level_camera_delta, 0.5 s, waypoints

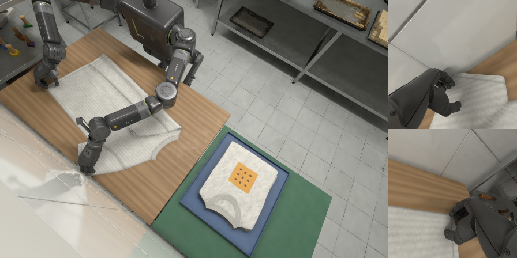R -655 919 635, -3 100 -1, -94 -4 -34, 34, tips 15 22 124, 21 72 125, 4 71 126, -13 72 122, -28 74 110. L -362 920 232, -2 100 -3, 55 3 83, 40, tips 15 -19 124, 21 -75 125, 4 -75 125, -13 -75 121, -28 -77 109. Base. Camera 945, 10 91 41, 99 -11 0

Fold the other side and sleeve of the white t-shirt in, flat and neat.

R500508500500499500501t500500500i500500500m500501499r500500500l500500500 L500508500499501501501t500500500i500500500m500500500r500500500l500500500 B500500500
